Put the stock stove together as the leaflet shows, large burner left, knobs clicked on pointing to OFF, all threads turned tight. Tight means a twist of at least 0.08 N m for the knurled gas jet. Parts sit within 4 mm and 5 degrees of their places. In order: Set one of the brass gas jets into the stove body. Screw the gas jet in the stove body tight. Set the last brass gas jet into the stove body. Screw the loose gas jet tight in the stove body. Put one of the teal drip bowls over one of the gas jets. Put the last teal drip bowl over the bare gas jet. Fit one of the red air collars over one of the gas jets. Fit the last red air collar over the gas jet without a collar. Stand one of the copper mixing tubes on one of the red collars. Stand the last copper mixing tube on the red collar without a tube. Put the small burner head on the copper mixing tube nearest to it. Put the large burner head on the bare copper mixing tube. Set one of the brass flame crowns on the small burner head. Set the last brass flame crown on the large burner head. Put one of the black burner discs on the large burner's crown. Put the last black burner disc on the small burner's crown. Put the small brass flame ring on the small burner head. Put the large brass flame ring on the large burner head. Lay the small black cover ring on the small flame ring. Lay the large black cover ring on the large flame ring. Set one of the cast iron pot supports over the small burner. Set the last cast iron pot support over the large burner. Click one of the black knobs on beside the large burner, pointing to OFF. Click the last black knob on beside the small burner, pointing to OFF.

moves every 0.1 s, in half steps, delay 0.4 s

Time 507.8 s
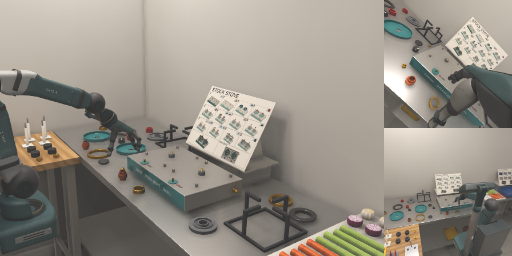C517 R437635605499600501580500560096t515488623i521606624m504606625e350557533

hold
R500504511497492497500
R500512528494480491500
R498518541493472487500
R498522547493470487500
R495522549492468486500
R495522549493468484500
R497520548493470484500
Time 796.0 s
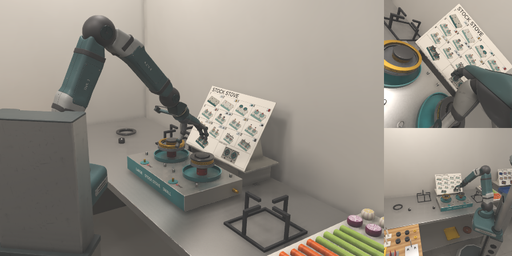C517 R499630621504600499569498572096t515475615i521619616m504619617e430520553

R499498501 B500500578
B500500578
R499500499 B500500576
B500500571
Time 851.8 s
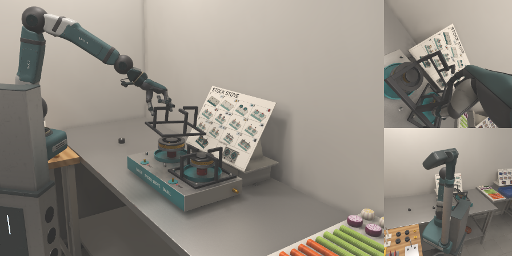C517 R473602633526592472588489546042t517508624i517585626m506545563e357514625

R490532538501490496500
R491538531503492497500
R493540521503496497500
R497540511
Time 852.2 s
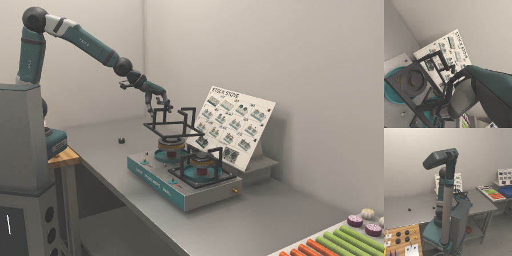C517 R471606640528592473585489552042t517508624i517585626m506545563e359515626

R497538506
R497536506
R497528506
R497522506
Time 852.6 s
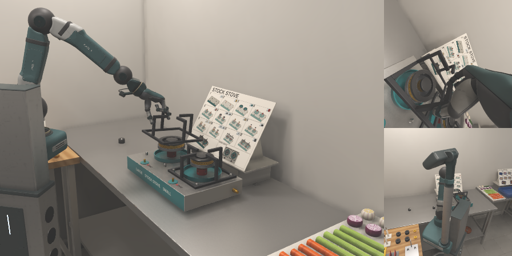C517 R470616644529592474583490555042t517508624i517585626m506545563e364516627

R496514504
R496506504
R497498506
hold
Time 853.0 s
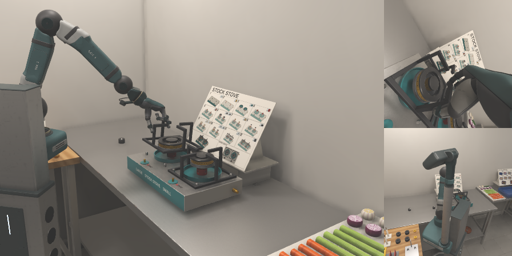C517 R470624644529592474583490555042t517508624i517585626m506545563e370517628

hold
hold
hold
hold
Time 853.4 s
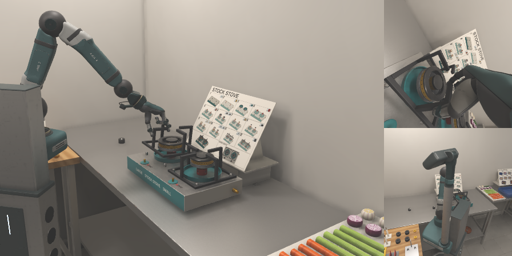C517 R470627644529592474583490555042t517508624i517585626m506545563e371518629

R496492507
hold
hold
hold
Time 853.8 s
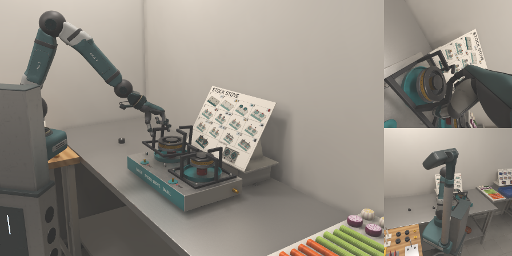C517 R470627644529592474583490555042t517508624i517585626m506545563e371518629

hold
hold
Rt502538492
hold
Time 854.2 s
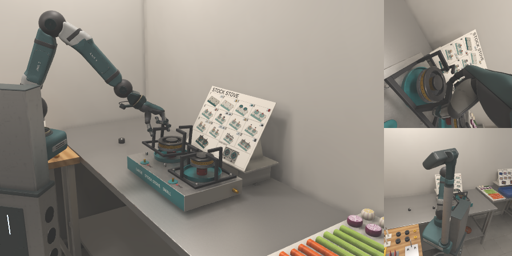C517 R470627645529592474583489555042t517508624i517585626m506545563e371518629

hold
hold
hold
hold
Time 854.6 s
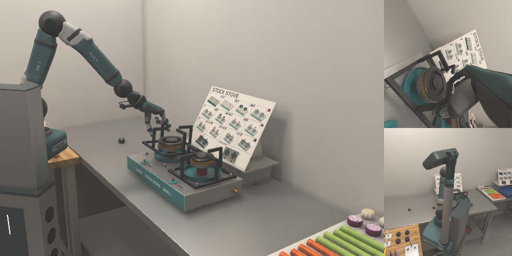C517 R470627645529592474583489555042t517508624i517585626m506545563e371518629

hold
R497494506
R499496507503498497500
R500498506
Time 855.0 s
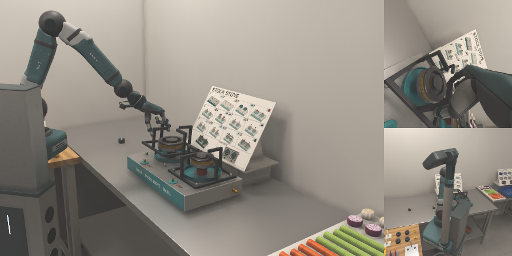C517 R470627645529592474583489555042t515508624i517585626m506545563e371518629

R499500504
R497502503
R497504503t505538492
R499506504
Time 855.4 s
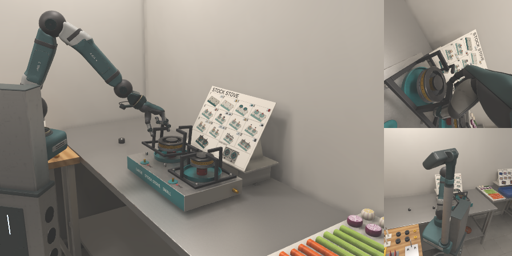C517 R470627645529592474582490556042t515508624i517585626m506545563e372518629

R499506504
R497506506
R497504506
R496504504501498496500
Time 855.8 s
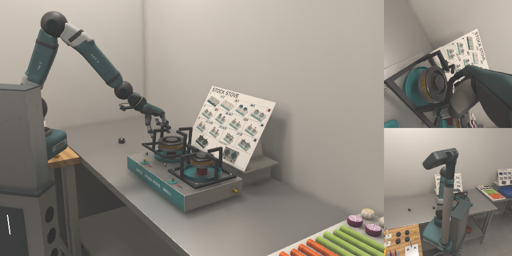C517 R470629645529592474583490556042t516508624i517585626m506545563e373519629

R496502504
R496502504
R494502503
R494500503
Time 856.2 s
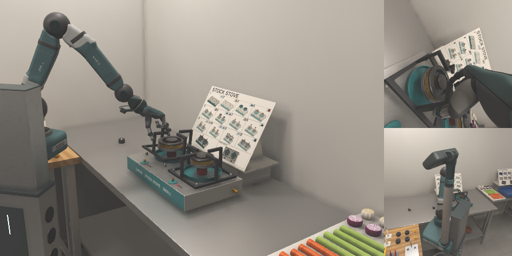C517 R470632645529592474582490556042t516508624i517585626m506545563e375519629

R496498504
R496496504
R496494504
R496494504
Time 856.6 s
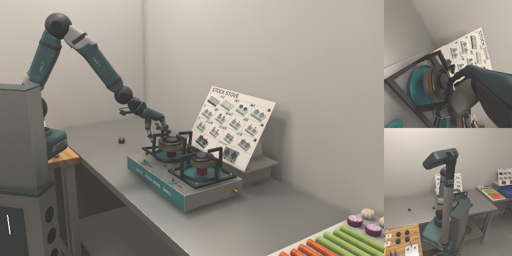C517 R470634645529592473582490556042t516508624i517585626m506545563e376520630

hold
hold
hold
R493494501503500494500t504532495i500472496
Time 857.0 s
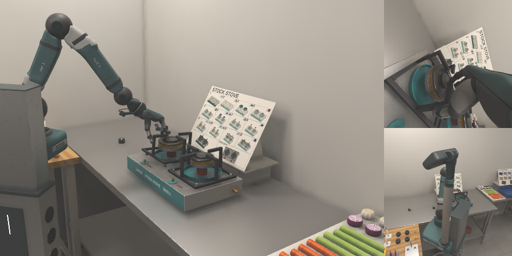C517 R470635645529592474582490556042t516508624i517585626m506545563e377520630

R492496500503500492500t503528496i499477497
R490498499503500492500t503525497i499480498
R490498499503500492500t503522497i500482498
R492498500504500490500t503520498i500483499
R492498500506500489500t503519498i500483499
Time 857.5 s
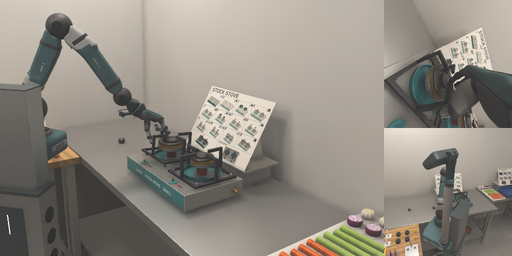C517 R469635644531591474582488556042t516508624i516586626m506545563e377520630

R493500501506500489500t502518499i499484499
R494498500506500489500t502518499
R494498500504500490500t502517499i499485499
R494500500504500490500
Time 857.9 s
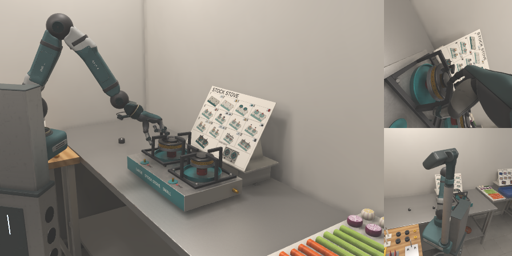C517 R468636644536590475581483556043t517508624i516587626m506545563e377520630

R494498500504500487500i500486500
R497502500501500493500t502513500i500490500
R497502500501500496500t501505500i500496500
R497498500503500494500t500499500i500501500
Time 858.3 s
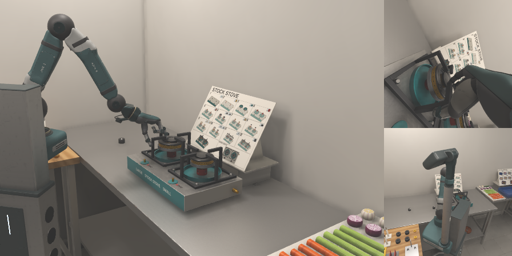C517 R468637644541588476580477555044t516507624i515587626m506545563e379521630

R497494500t500498500i500503500
Rt500496500i500505500
R499498501t499494500i500506500m500499505
R499500501500500500500t499495500m500498507
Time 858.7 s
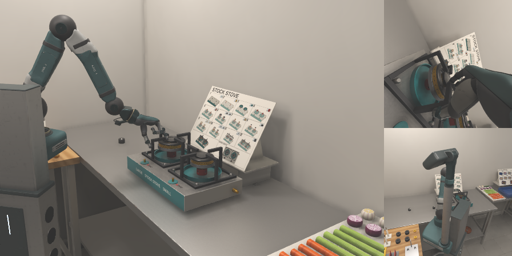C517 R468638644545586477579473555046t517505624i516588626m506545563e380521630

R500500500t499498500i500502500m500499509
hold
Rm500501504
hold
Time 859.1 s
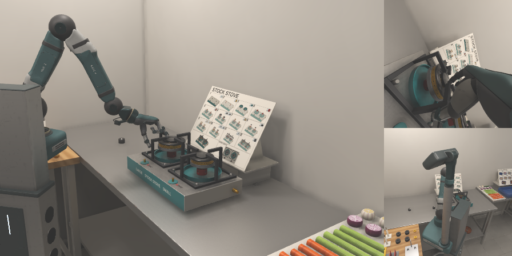C517 R468637644546586477579472554054t516500625i515594626m506544567e380521630

hold
R500502497m500500501
hold
hold
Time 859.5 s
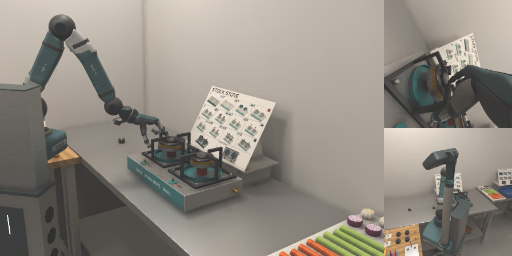C517 R468637644546586477579472554055t515499625i515594626m506544573e380521630

hold
R500478500
R499456501t500505500i500496500
R493446510501498501500t500511500i500489500
R486450525504498504500t500511500
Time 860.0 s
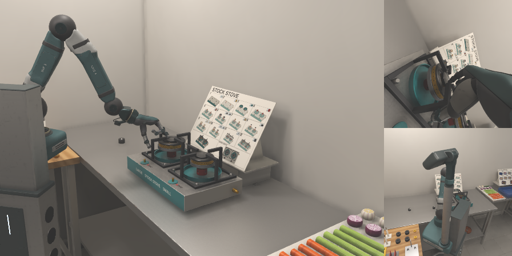C517 R468637644546586477579473554055t515499625i515594626m506544574e380521630

R473472552510494507500t500511500i500490500
R458496577515492510500t500502500i500499500
R453510589515490513500t500506500i500495500m500500498
R451518593515490513500t500499500i500499500m500499500
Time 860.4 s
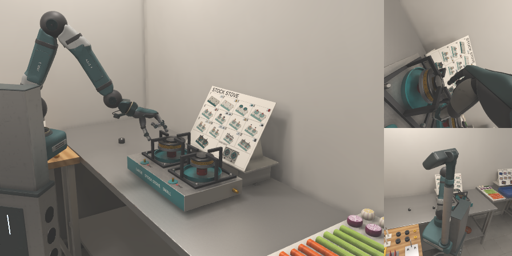C517 R466627646545587478579473555042t515508625i515585626m506544574e369517629

R451522593515490516500t500504499i500494499m500500499
R450524594515490516500t500501500i500499500m500500501
R451524596514490514500t500505499i500495499
R450526597513488516500t500499500i500501500
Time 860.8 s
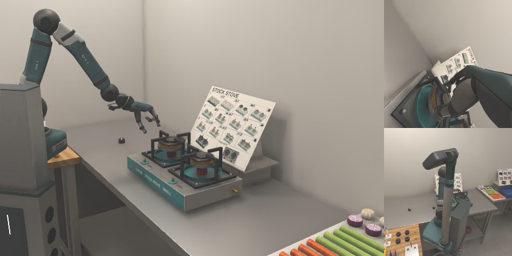C517 R456628664538592491578473557033t515514625i515580626m506544573e365516631

R450526597511490517500t500499500
R448524596511490517500
R448524596511490517500
R450524597508492517500
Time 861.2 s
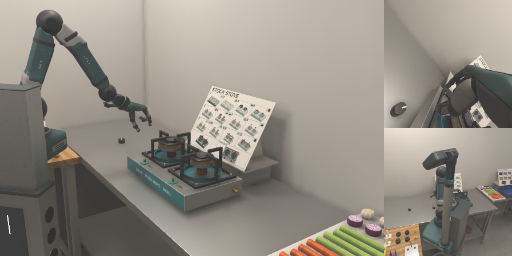C517 R446634684528596502576476561029t515516624i515577625m506544574e367517637

R448526596508492517500
R447526597508492517500
R447526597507494518500
R448526596506494517500
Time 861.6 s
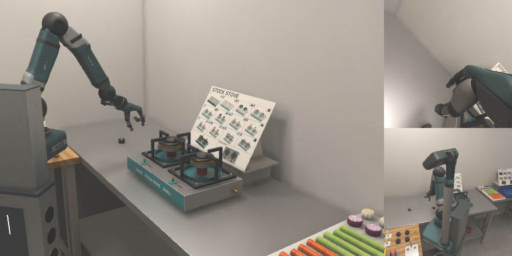C517 R435639703515598510575482564032t515515624i515579625m506544574e370520645

R448526596506496517500
R448526596506496517500
R450532594503498517500
R453540589503498517500
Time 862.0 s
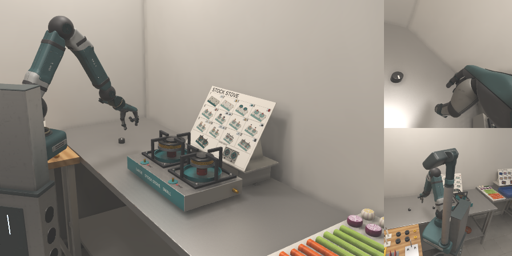C517 R424644723502599515573488567032t515515624i515579625m506544574e372524655

R457554579503500514500
R464562563503500511500
R477560539
R490548518
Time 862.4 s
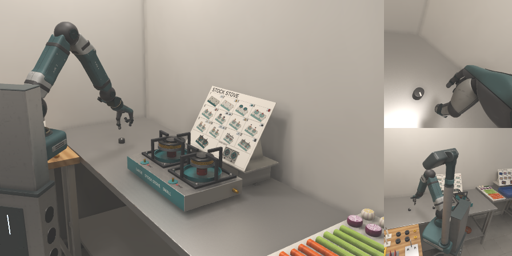C517 R414651743489598517573497568032t515515624i515579625m506544574e373531667

R494526506500500500500
R499508501500500500500
hold
hold
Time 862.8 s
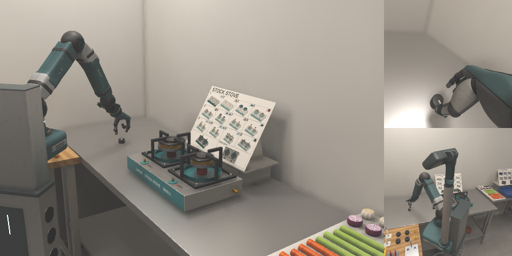C517 R409664752484597518573500568032t515515624i515579625m506544574e375540678

R500506497506510506500
R500510497513518510500
R500514497517522511500
R501516496517522511500
R500518494518522513500
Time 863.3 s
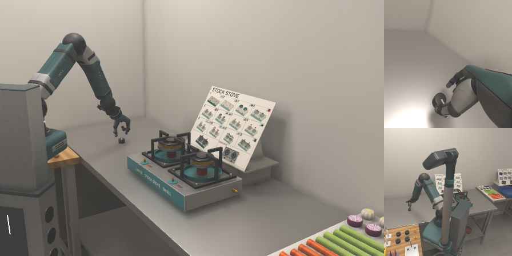C517 R408665752483597518573500568032t515515624i515579625m506544574e375541679

R500518494520522511500
R501518496520522511500
R501520496521520510500t500505500i500495500
R501518496518516507500
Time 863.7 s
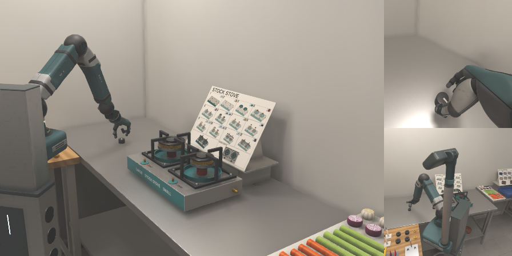C517 R408668752479592533584500555032t515515624i515579625m506544574e377543681

R499514496514512506500t500505500i500495500
R500508497507506504500t500504500i500495500
R500506500t500504500i500495500
Ri500495500
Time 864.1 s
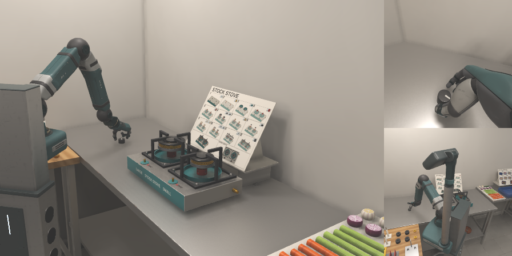C517 R408672752478584550591500541029t515516624i515577625m506544574e379548683

Rt500504500i500495500
Rt500501500i499500500
Rt500503499i500497499
Rt500506499i501494499m500500497
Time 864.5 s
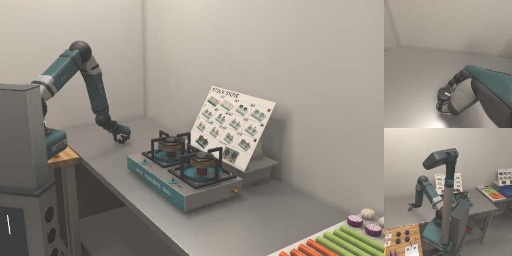C517 R408673752478581554593500538021t516521624i516571625m506544574e380549684

hold
R500502500499498499500t500506499i501493499m500500497
R501504501493494496500t500507499m500500497
R500502503484488493500m500500497
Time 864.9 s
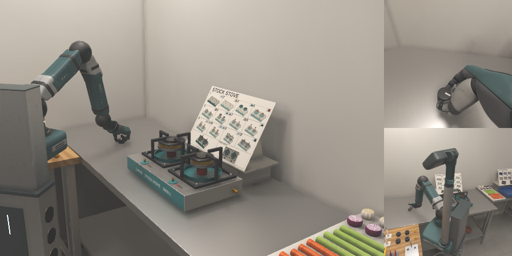C517 R408673752478581554593500538019t515523624i515569625m506544574e380549684

R500502503479480490500m500500497
R500500506476478487500
R500500506476476487500m500500497
R499500504477474486500
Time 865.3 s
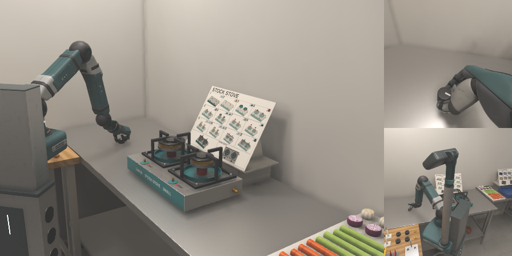C517 R408673752478585548591500542018t515523624i516568625m506544569e379549684

R499500504480474486500
R499500504482474487500m500501498
R497500506483472486500
R497500506485472484500
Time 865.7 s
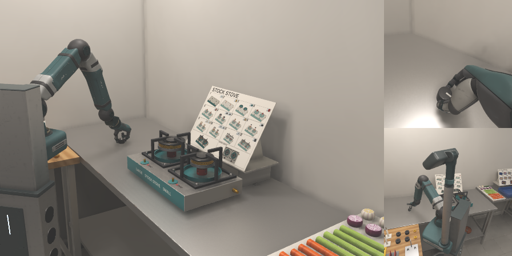C517 R408674752480594529581499558018t516523624i516568625m506544566e378547683

R499500504485472484500
R497500503487472484500
R497500503489472483500
R497500503489472483500t500504499i500496499m500500501
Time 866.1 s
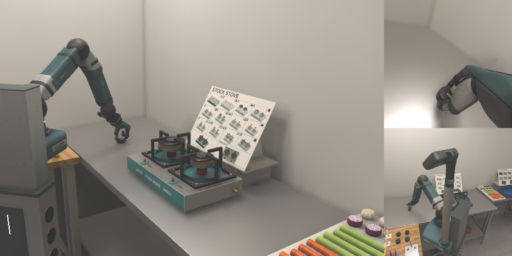C517 R408674752487598513568500574018t516524624i516568625m506545564e377547683

R494500503489472483500t500503499m500499502
R494500503490470482500m500499503
R496500501492470480500t500503500
R496500501493472482500
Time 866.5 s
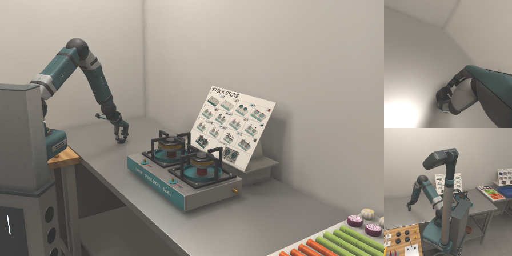C517 R408674752498600502550499586018t516524624i516568625m506545564e376546684

R496500501493472482500
R496502501494472480500
R496502499496472479500
R496502499497472477500
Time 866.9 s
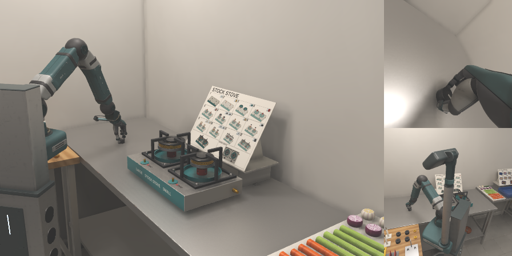C517 R408674753512599496530500595018t515523624i515568625m506544567e375546684

R496500499499474479500
R496502499500474477500
R496502499502474476500
R496502499502476476500
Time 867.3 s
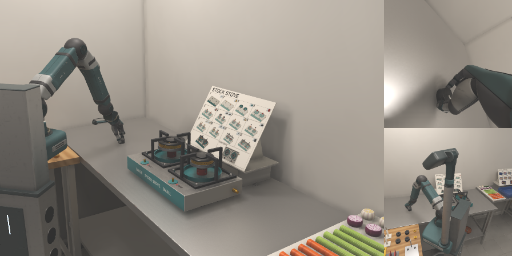C517 R408674753529596498509500600018t515523624i515568625m506544567e374546685

R494502497503476475500
R497502497503478475500
R497502497504482479500i500498500m500500501
R499500499502490487500t500501500i500499500
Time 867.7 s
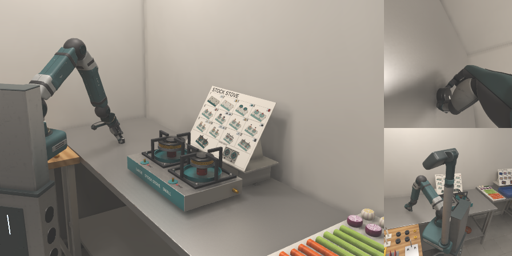C517 R407674753545589505489500599018t515523624i515568625m506544567e373547685

R499496499t500499500i500501500m500500499
R500496500t500496500i500503500m500500499
R500498500500502503500t500494500i500505500
R501498501499508510500t500491500i500510500m500500503
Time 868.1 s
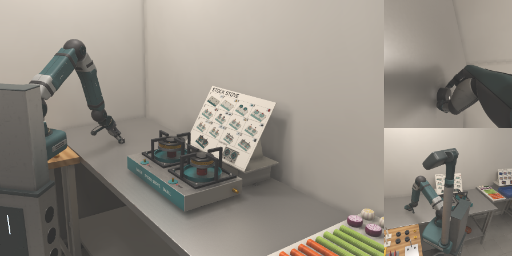C517 R407674752557581514476500597018t515523624i515569625m507544568e373548686

R503496503498516518500t500494500i500508500m500500505
R504496501496520524500m500500506
R506496503497522525500
R506496503498524524500m500500503
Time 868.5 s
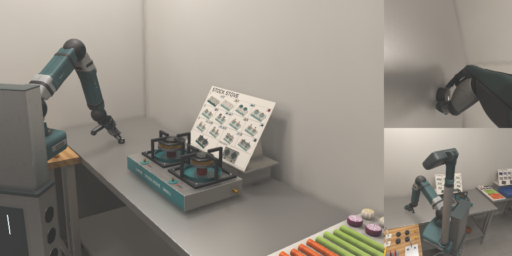C517 R407673752555583512479500598026t515517625i515574625m507544567e373547686

R504496501498524524500
R504498501500526523500
R504498501503526523500
R504498501503526523500
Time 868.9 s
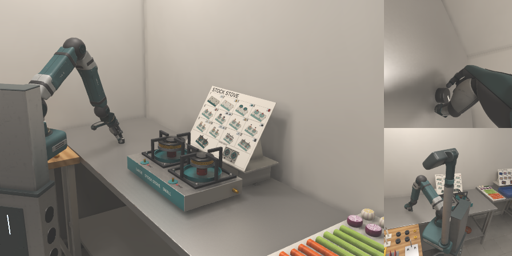C517 R408673753540592502495500600032t515514625i515579625m507544573e373546685

R503498500503526520500
R503498500506526520500
R506498500506528520500
R506500500506528520500
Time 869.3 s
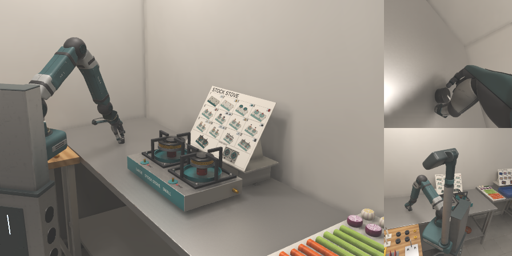C517 R408673753524597497515500599032t515514625i515579625m507543574e374546684

R504500499507528518500
R503500497508526517500
R503500497508526517500
R503500497510528516500
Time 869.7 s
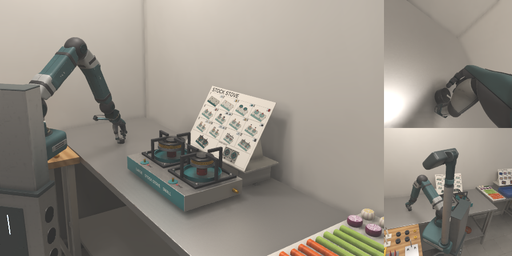C517 R408672753508600497535500593032t515514625i515579625m507543574e375546684

R503500497511528517500
R503500497511526514500
R503500497508520511500
R503500497504512507500
